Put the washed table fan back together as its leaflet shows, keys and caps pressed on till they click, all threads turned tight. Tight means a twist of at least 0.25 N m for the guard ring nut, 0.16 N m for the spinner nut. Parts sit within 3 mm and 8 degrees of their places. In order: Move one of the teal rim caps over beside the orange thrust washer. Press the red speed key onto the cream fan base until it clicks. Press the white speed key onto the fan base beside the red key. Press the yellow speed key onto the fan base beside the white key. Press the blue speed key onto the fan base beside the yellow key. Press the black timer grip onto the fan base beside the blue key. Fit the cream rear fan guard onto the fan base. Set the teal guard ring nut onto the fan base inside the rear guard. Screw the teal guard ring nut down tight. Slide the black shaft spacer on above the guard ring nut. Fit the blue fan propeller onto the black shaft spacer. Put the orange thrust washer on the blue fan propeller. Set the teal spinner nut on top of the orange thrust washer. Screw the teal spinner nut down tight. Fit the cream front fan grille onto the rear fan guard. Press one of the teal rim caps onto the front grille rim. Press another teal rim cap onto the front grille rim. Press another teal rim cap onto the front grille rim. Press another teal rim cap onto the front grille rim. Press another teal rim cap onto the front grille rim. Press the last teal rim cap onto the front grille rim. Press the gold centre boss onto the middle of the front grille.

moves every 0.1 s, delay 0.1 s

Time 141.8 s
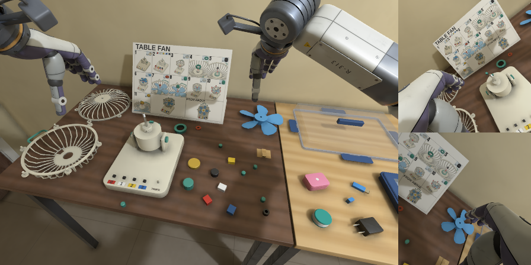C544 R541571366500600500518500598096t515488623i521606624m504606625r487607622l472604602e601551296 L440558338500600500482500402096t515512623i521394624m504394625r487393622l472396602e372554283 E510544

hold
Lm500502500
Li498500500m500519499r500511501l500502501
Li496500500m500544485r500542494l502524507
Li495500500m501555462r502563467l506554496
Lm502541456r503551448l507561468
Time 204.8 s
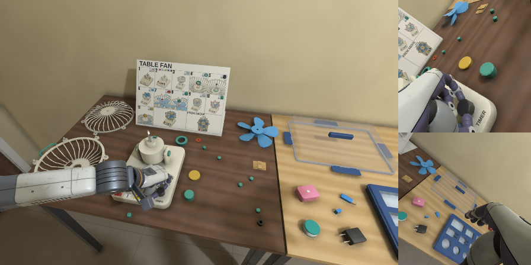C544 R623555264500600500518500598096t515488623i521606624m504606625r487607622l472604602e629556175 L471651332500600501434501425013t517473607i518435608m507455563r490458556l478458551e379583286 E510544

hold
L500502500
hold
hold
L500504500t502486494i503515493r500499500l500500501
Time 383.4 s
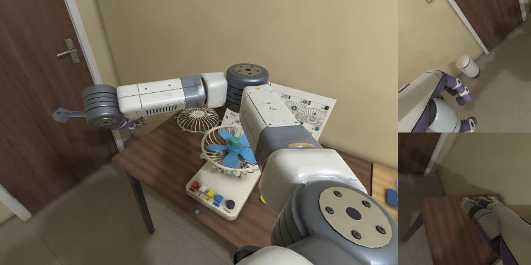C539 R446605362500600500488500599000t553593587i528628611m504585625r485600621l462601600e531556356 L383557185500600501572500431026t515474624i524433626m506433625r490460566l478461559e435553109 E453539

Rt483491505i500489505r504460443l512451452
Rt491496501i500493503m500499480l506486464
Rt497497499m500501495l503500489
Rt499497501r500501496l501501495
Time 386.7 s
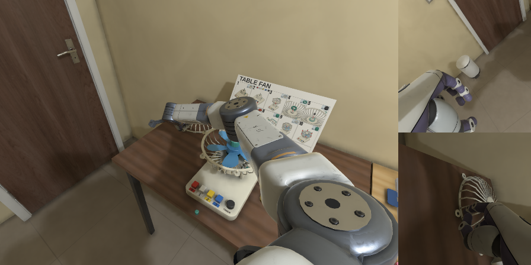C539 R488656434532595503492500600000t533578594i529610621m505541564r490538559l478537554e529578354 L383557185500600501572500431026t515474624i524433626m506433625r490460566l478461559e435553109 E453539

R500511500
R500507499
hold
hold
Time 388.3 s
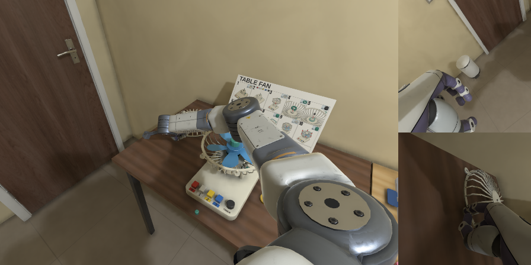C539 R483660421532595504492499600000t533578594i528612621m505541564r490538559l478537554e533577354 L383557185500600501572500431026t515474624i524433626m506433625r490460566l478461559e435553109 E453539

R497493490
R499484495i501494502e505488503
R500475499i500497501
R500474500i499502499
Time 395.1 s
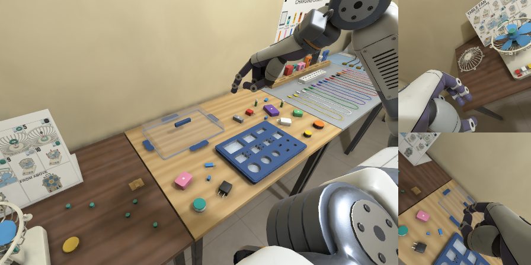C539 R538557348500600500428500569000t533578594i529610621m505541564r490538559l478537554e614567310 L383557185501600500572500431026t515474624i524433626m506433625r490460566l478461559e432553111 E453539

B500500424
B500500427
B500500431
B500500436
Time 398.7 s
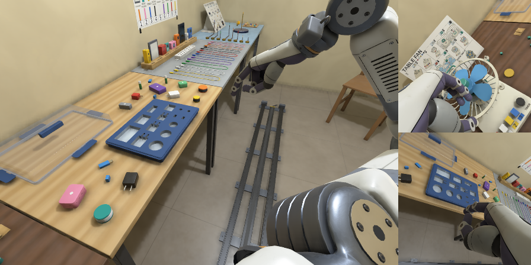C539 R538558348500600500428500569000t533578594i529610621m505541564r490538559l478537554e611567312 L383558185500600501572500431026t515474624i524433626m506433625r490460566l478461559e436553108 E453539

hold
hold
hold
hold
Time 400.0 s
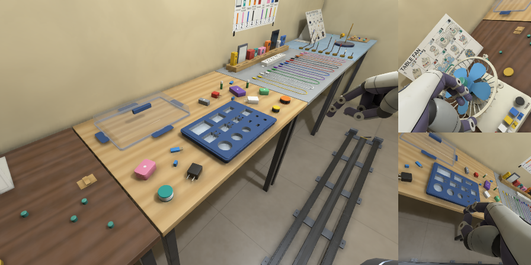C537 R597558311500600500475500597000t533578594i529610621m505541564r490538559l478537554e640568243 L379558255501600500524500403026t515474624i524433626m506433625r490460566l478461559e382555162 E485537

E675490
E675490
E667490
E652491
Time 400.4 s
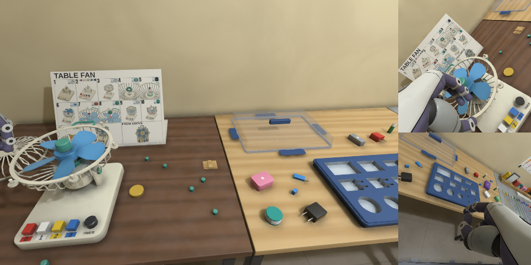C535 R629559227500600500545500589000t533578594i529610621m505541564r490538559l478537554e616569147 L428559329501600500454500411026t515474624i524433626m506433625r490460566l478461559e369555257 E527535

E631492
E604494
E573495
E542497
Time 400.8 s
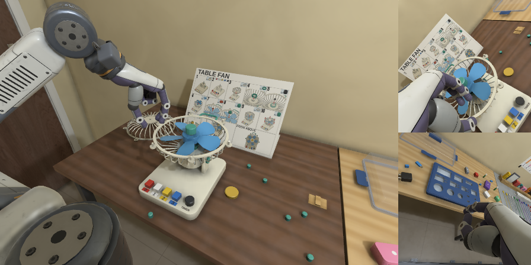C533 R614560167500600500582500557000t533578594i529610621m505541564r490538559l478537554e565570103 L485560352501600500418500443026t515474624i524433626m506433625r490460566l478461559e399556316 E555533

hold
hold
hold
hold
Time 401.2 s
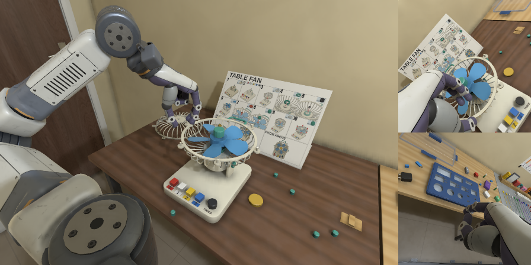C533 R610560160500600500586500552000t533578594i529610621m505541564r490538559l478537554e557570099 L493560353500600500414500449026t515474624i524433626m506433625r490460566l478461559e405556323 E559533

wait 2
Li500499500
Lt500505501i499492501m499505497
Lt499518502i497479502m499518483
Lt500529501i494470500m499524463
Lt500530498i495473497m500518459
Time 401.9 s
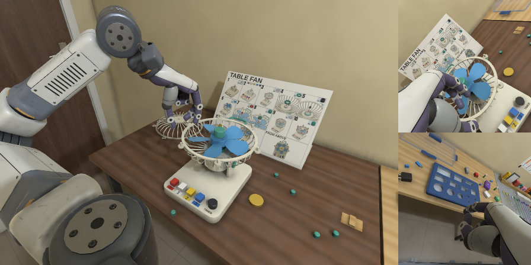C533 R610560160500600500586500552000t533578594i529610621m505541564r490538559l478537554e557570099 L493560353501600500414500449044t515491627i521412628m505451606r490460566l478461559e406556323 E559533

Lt500522497i494483496m501504471
Lt500511497i496492497m501501487
Lm501500495
Lm500500496
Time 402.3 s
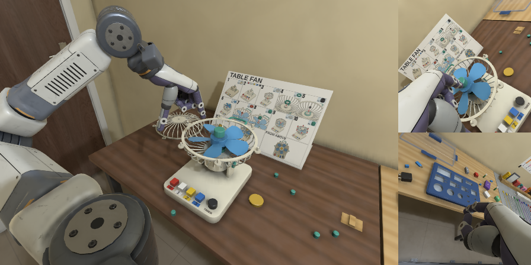C533 R610560160500600500586500552000t533578594i529610621m505541564r490538559l478537554e557570099 L493560353501600500414500449070t515512623i515396624m506457577r490460566l478461559e406556323 E559533

L499502505500499500500t500490501i500508501
L497508518500495500500t500484500i500512501
L495514534500491500500t500485497i500512500
L493519546500488500500t500488492
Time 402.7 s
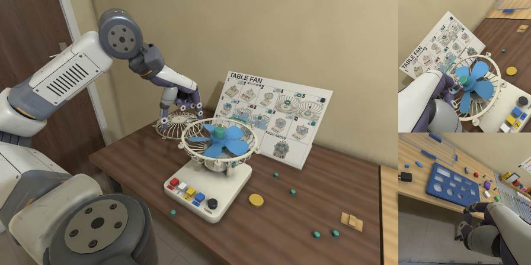C533 R610560160500600500586500552000t533578594i529610621m505541564r490538559l478537554e557570099 L492562359501600499417500444049t515497623i515409626m506456574r490460566l478461559e405556322 E559533

L493521553500487500500t501487484i500508488
L492522555500486500500t501489486i501512482
L492522555501486500500t501489490i501510484e507499510
L492522555501486500500t501490496i501509492
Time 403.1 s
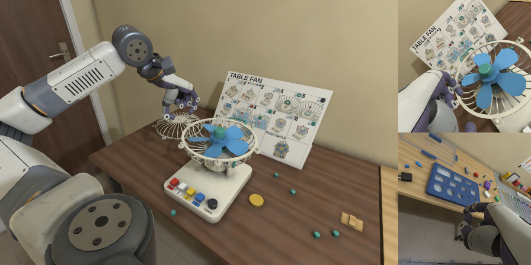C533 R610560160500600500586500552000t533578594i529610621m505541564r490538559l478537554e557570099 L490569376501600499426500432030t516484608i516421611m506456574r490460566l478461559e406554323 E559533

L493522555501486500500t501488499i501510499
L492522556501486501500t501494500i501507500
L492523556501486501500t499501500i500501499m500500499r500500499
L492523556501486500500t500502500i501505500m501500500r500500501
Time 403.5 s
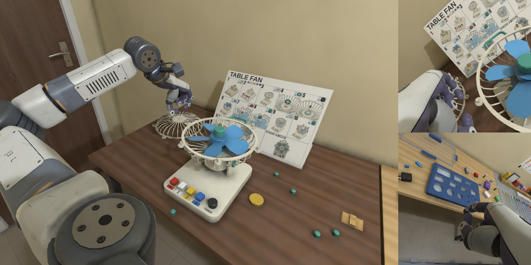C533 R610559160500600500586500552000t533578594i529610621m505541564r490538559l478537554e557570099 L487578399500600499441499419015t517473606i517430607m506456574r490460566l478461559e411553330 E559533

L492522556501485500500t499503500i500503500m500500501r500500501
L492522555501485500500t500501499i501506499m500500499r500500499l501500499
L493522555501485500500t501496500i500502500m499500500r500500499l501500500
L493523555501486500500
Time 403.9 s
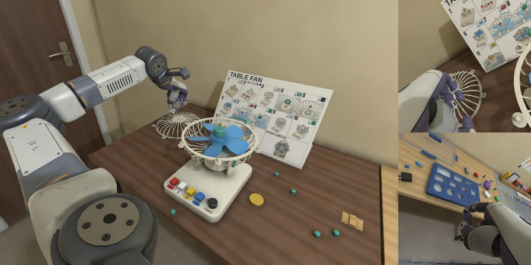C533 R610559160500600500586500552000t533578594i529610621m505541564r490538559l478537554e557570099 L484586420500600499458499409014t517475606i518435607m506456573r490460565l479461559e418553338 E559533

L493523556501486500500m500500501r500500501l500500501
L493522556501486501500t500500499i500502500
L493522556501485501500t500501500i500501500
L493523555501483500500t499500500i500502500
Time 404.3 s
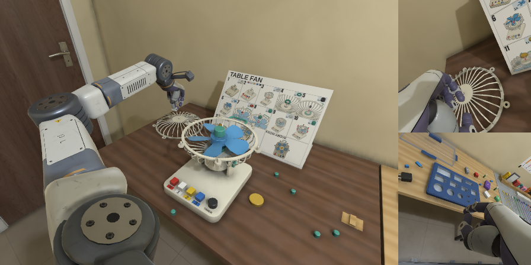C533 R610559160500600500586500552000t533578594i529610621m505541564r490538559l478537554e557570099 L481595441500600499474499403011t518472606i518436608m506457574r490460566l479461559e431557348 E559533

L493524554501483500500t500500501i500499500
L494525552501484500500t500499500
L495526546501487501500t500499500i500499500
L496529532501490501500
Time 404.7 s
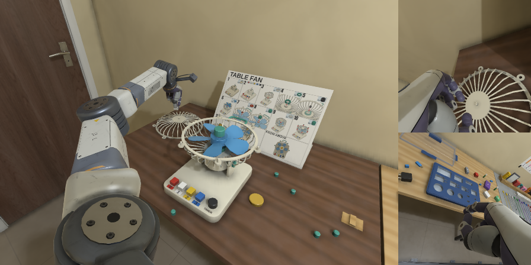C533 R610559160500600500586500552000t533578594i529610621m505541564r490538559l478537554e557570099 L478604460500600499494499400010t517471606i518435608m506456574r490460566l479461560e450563358 E559533

L498529518501492501500
L499519508
L500509503
hold
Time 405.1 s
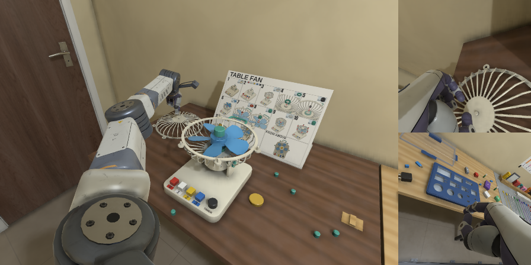C533 R610559160500600500586500552000t533578594i529610621m505541564r490538559l478537554e557570099 L478612464500600499501499400010t517471606i518435608m506456574r490460566l479461560e458566360 E559533

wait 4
L501500500
L502500500
hold
hold
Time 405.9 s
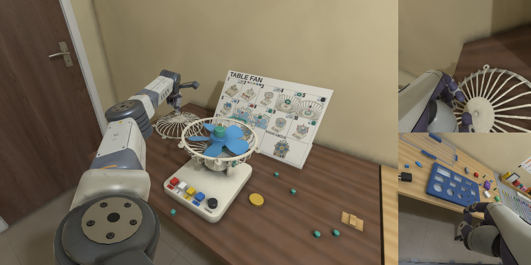C533 R610559160500600500586500552000t533578594i529610621m505541564r490538559l478537554e557570099 L478612465500600500501500400010t517471606i518435608m506456574r490460566l479461560e458566360 E559533

hold
L500510500500499499500e499499500
L499520499
L499526499
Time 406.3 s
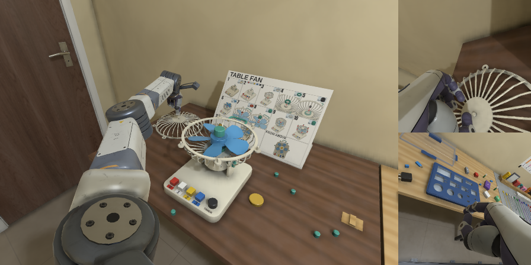C533 R610560160500600500586500552000t533578594i529610621m505541564r490538559l478537554e557570099 L478615465500600500502500400010t517471606i518435608m506456574r490460566l479461560e458566360 E559533

L499523499
L500515500
hold
hold
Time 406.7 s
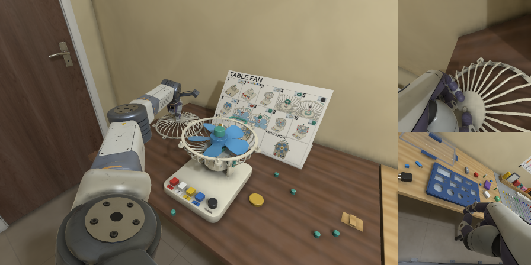C533 R610560160500600500586500552000t533578594i529610621m505541564r490538559l478537554e557570099 L478621464500600500502500400010t517471606i518435607m506456574r490460566l479461560e458568360 E559533

Lt500495500i500505500
hold
hold
Lt500499500i500504501
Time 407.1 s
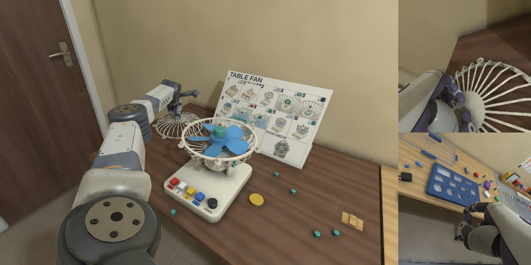C533 R610560160500600500586500552000t533578594i529610621m505541564r490538559l478537554e557570099 L478621464500600500502500400004t517467607i518439607m506457574r490460566l479461560e458568360 E559533

Lt500503500i500504501
Li500505500
Li500505500
Li500505500
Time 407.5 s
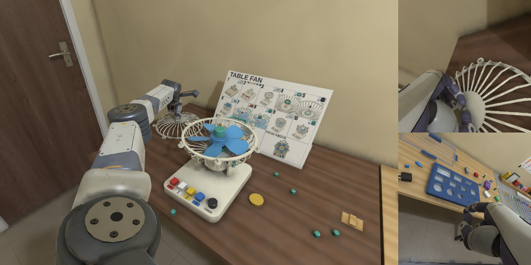C533 R610560160500600500586500552000t533578594i529610621m505541564r490538559l478537554e557570099 L478621464500600500502500400004t517469606i519444608m506457574r490460566l479461560e458568360 E559533

Li500505500
Lt501492497i501506497m500500499r500500498l500500499
Lt502484493i503511492m500500497r500500497l500500497
Lt503479489i504515488m500500497r500500497l501500497
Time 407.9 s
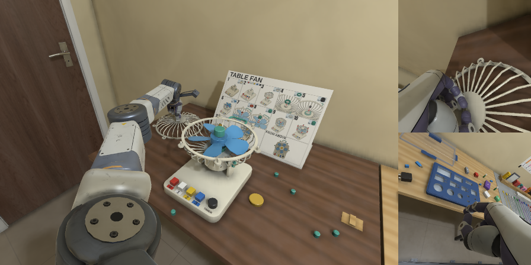C533 R610560160500600500586500552000t533578594i529610621m505541564r490538559l478537554e557570099 L478621464500600500502500400000t518467606i519448607m506457573r490460565l479461558e458568360 E559533

Lm500500497r500500497
Lt502480489i504518487m500500497r500500497l501499498
Li504518486m500500497r500500497l500500498
Lm500500497r500500497l500500498
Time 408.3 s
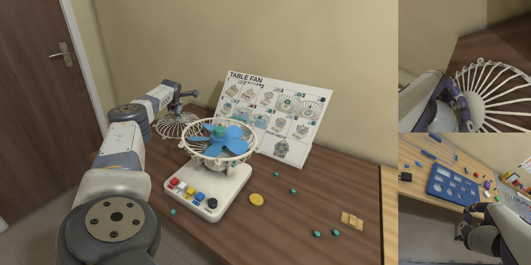C533 R610560160500600500586500552000t533578594i529610621m505541564r490538559l478537554e557570099 L478621464500600500502500400000t518466607i519448608m506456569r490460561l479460555e458568360 E559533

Lt502481488m500500497r500500497l500500498
hold
L500496501m500500497r500499498l500499498
L500487501
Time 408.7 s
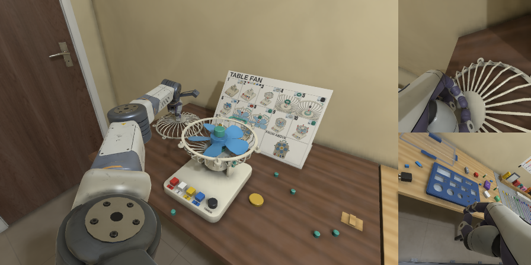C533 R610560160500600500586500552000t533578594i529610621m505541564r490538559l478537554e557570099 L478621464500600500502500400000t518465607i519447608m506456566r490460559l479460553e458568360 E559533

L500472500500502500500
L500457499500504500500i504519485m500499498r500499499l500499499
L503446493500505500500
L509444484500505500500
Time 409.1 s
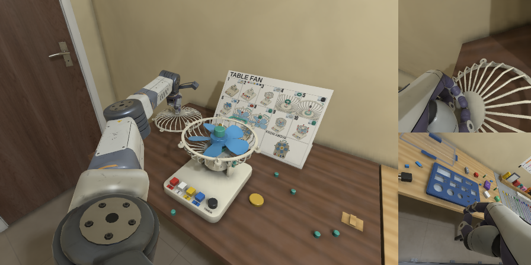C533 R610560160500600500586500552000t533578594i529610621m505541564r490538559l478537554e557570099 L478607464500600500498500400000t517465607i519447608m506455563r490459557l478459552e456564360 E559533

L513447474500505500500r499499499
L516451466500507500500
L518454461500508500500
L521457458500508500500
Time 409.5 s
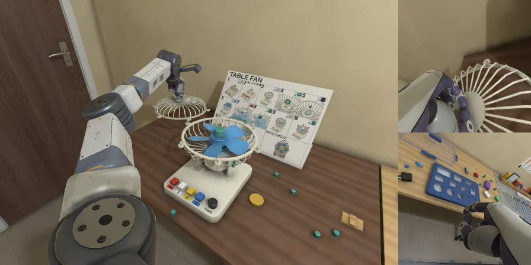C533 R610559160500600500586500552000t533578594i529610621m505541564r490538559l478537554e557570099 L484588452500600500490500400000t517465607i519448609m506455563r490458556l478458551e445560356 E559533

L522459457499507500500
L522460456499506500500
L522460455499506500500
L522461455499506499500
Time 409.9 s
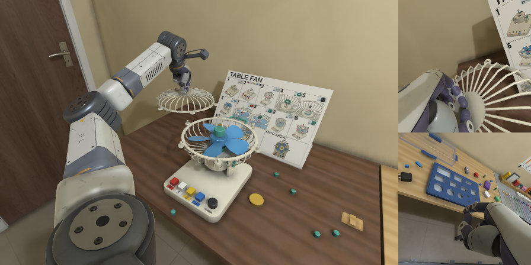C533 R610560160500600499586500552000t533578594i529610621m505541564r490538559l478537554e557570099 L491575438500600501483501401000t517465607i519448609m506455563r490458556l478458551e440558354 E559533

L522461456499507499500
L523461456499507500500
L523461456499507500500
L523461455499506500500
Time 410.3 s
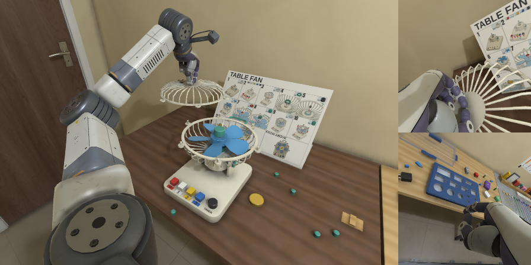C533 R610560160500600499586500552000t533578594i529610621m505541564r490538559l478537554e557570099 L500558420500600501474501403000t517465607i519448609m506455563r490458556l478458551e439557353 E559533

L523460455499507500500
L523460455499507500500e523491509
L522463458499506500500e524488509
L519470464499505500500
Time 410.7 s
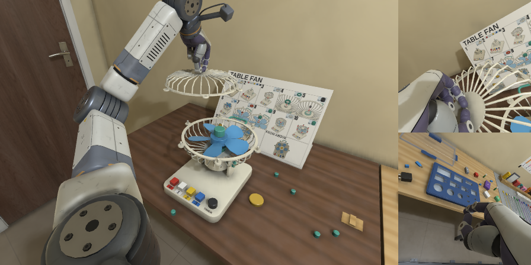C533 R610560160500600499586500552000t533578594i529610621m505541564r490538559l478537554e557570099 L506546405500600501467501406000t517465607i519448609m506455563r490458556l478458551e444556356 E559533

L516475469499505500500
L516478469499506500500e513486503
L520481461499508500500e504480499
L522491456500510501500e496481496
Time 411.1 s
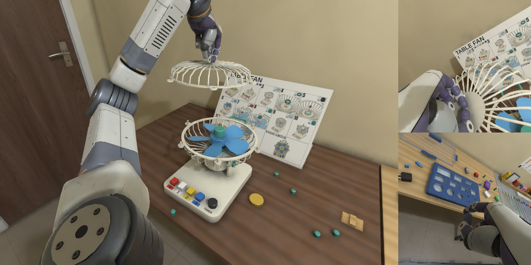C533 R610560160500600499586500552000t533578594i529610621m505541564r490538559l478537554e557570099 L514535391500600500459500409000t517465607i519448609m506455563r490458556l478458551e451550357 E559533

L519515460500510500500
L513540473499510500500
L506558488498508500500
L502563497499507500500
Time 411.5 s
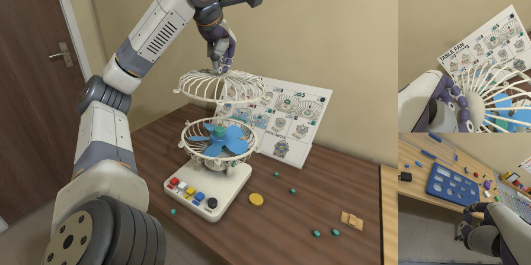C533 R610559160500600500586500552000t533578594i529610621m505541564r490538559l478537554e557570099 L519546379500600500448500414000t517465607i519448609m506455563r490458556l478458551e444552355 E559533

L500562500499506500500
L500556499500506499500
L500547499500505500500
L500534500
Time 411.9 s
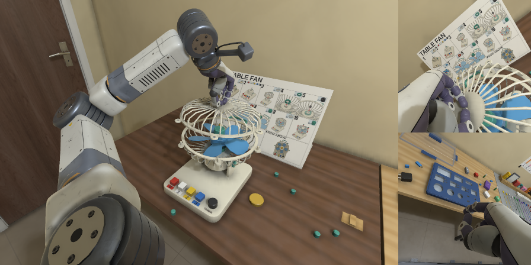C533 R610559160500600500586500552000t533578594i529610621m505541564r490538559l478537554e557570099 L519565379500600500443500418000t517465607i519448609m506455563r490458556l478458551e435558351 E559533

L500518500
L500506500
hold
Lt504482489i505519484r500499499
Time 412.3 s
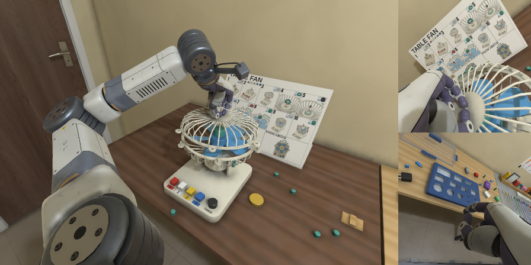C533 R610559160500600500586500552000t533578594i529610621m505541564r490538559l478537554e557570099 L519572379499600500441500419000t517465607i519447609m506455563r490458556l478458551e431560349 E559533

hold
L499501500501499499500
L499502500502496498500
L499504499503494497500
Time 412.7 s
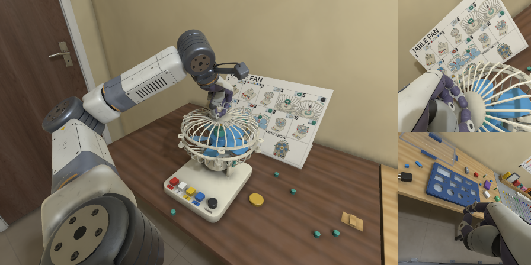C533 R610559160500600500586500552000t533578594i529610621m505541564r490538559l478537554e557570099 L519572379500600501442501418000t518465607i519448609m506455563r490457556l478458551e431560349 E559533

L500504499504494497500
L499504499504494497500
L499504499504494497500
L499503499503495498500
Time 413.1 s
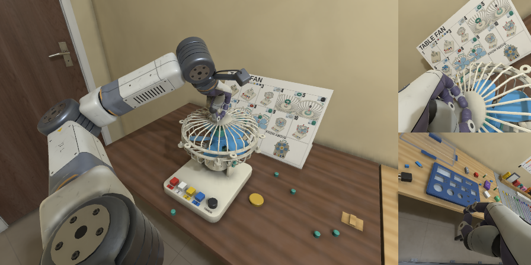C533 R610559160500600500586500552000t533578594i529610621m505541564r490538559l478537554e557570099 L519573379504600506449507414000t519465607i519448609m506455563r490457556l478458551e429561347 E559533

hold
hold
L500500500499503500500
L500499501499506501500
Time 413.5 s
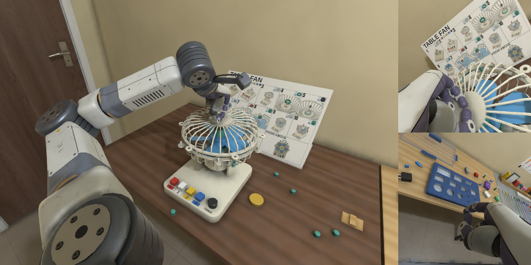C533 R610559160500600500586500552000t533578594i529610621m505541564r490538559l478537554e557570099 L519574379505600508451509413000t519465607i519448609m506455563r490457556l478458551e428561347 E559533

L500499501499508501500
L501499501499509501500
L501500500498509500500
L500500500498508500500
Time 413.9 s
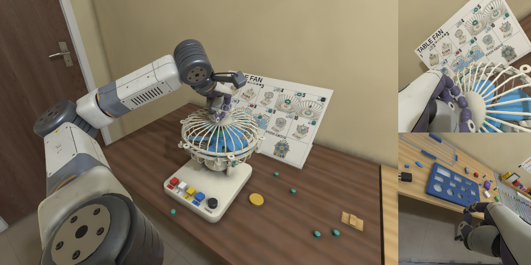C533 R610559160500600500586500552000t533578594i529610621m505541564r490538559l478537554e557570099 L519574379504600506442507419000t519465607i519448609m506455563r490457556l478458551e427561346 E559533

L500500501498508501500
L500500501499508501500
L501500501499509501500
L500500500499509500500t500482489i505519483
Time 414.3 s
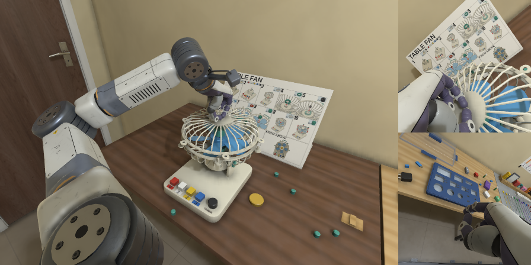C533 R610559160500600500586500552000t533578594i529610621m505541564r490538559l478537554e557570099 L519574379504600504435505425000t519465607i519448609m506455563r490457556l478458551e427561346 E559533

L500500500498509500500
L500500500499508501500
L500500501499505501500
L501500500
